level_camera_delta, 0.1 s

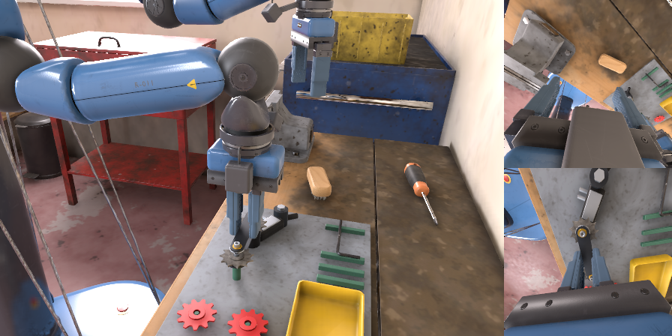R -4 333 484, 0 100 0, 97 0 -25, 18. L 113 200 783, 0 100 0, 25 0 -97, 94. Base. Camera 1202, 1 45 90, 100 -2 0

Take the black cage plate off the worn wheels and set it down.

R505498498500500500482
